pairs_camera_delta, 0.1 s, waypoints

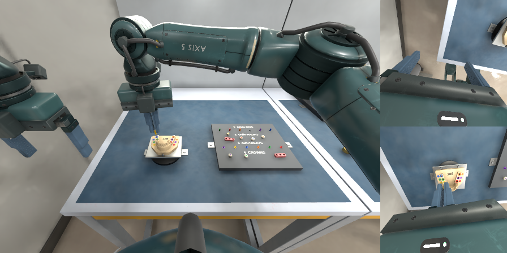R -96 2 389, 1 77 64, 99 -10 10, 4. L -276 49 298, 0 77 64, 100 0 0, 110. Base. Head 0 40. Camera 353, 0 -77 -64

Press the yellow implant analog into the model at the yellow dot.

R: position x=+1 y=+1 z=+2 rotation rx=+0.0 ry=+0.2 rz=+0.5 grip=-4 | L: position x=+0 y=+0 z=+0 | base forward=+0 left=+0 turn_left=+0.0 | head pan=+0.2 tilt=+0.0
